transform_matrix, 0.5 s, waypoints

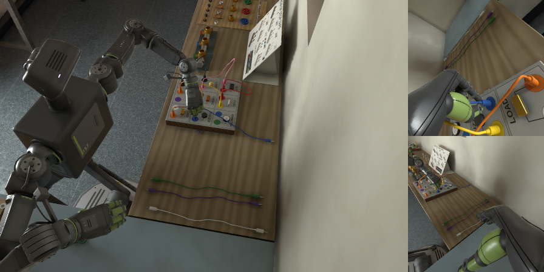R 321 -280 378, -31 39 -87, 77 64 1, 96, tips 15 -12 123, 21 106 124, 4 106 125, -13 107 122, -28 104 102. L 363 379 83, 23 7 -97, -34 94 -1, 0, tips 14 -36 124, 16 -53 125, 7 -43 71, -10 -40 63, -21 -40 57. Base. Camera 698 -531 1247, -18 56 -81, 94 33 2
right matrix: -0.558 0.769 -0.312 0.321 0.666 0.639 0.385 -0.280 0.496 0.007 -0.869 0.378; gripper: 0.096; thumb: 0.015 -0.012 0.123; index: 0.021 0.106 0.124; middle: 0.004 0.106 0.125; ring: -0.013 0.107 0.122; little: -0.028 0.104 0.102
left matrix: -0.913 -0.338 0.229 0.363 -0.331 0.941 0.072 0.379 -0.239 -0.010 -0.971 0.083; gripper: 0.000; thumb: 0.014 -0.036 0.124; index: 0.016 -0.053 0.125; middle: 0.007 -0.043 0.071; ring: -0.010 -0.040 0.063; little: -0.021 -0.040 0.057
base: 0.000 0.000 0.000

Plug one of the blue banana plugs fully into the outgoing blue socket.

right matrix: -0.558 0.769 -0.311 0.320 0.666 0.639 0.386 -0.280 0.496 0.008 -0.869 0.378
left matrix: -0.915 -0.338 0.219 0.361 -0.330 0.941 0.074 0.380 -0.231 -0.005 -0.973 0.064; thumb: 0.016 -0.043 0.122; index: 0.017 -0.046 0.123; middle: 0.007 -0.044 0.067; ring: -0.010 -0.041 0.060; little: -0.021 -0.041 0.054
